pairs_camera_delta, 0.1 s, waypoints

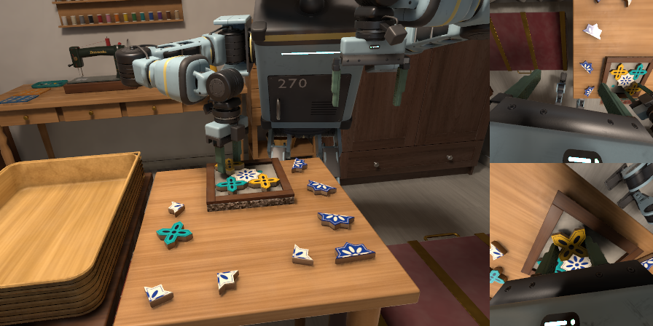R -41 2 881, 3 90 43, 63 -35 69, 50. L 249 -130 687, 5 90 44, -99 -1 14, 110. Base. Camera 432, -5 -90 -43

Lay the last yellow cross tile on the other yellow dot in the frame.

R: position x=+0 y=+7 z=+3 grip=-12 | L: position x=-1 y=+0 z=+0 rotation rx=-0.3 ry=-0.1 rz=+0.3
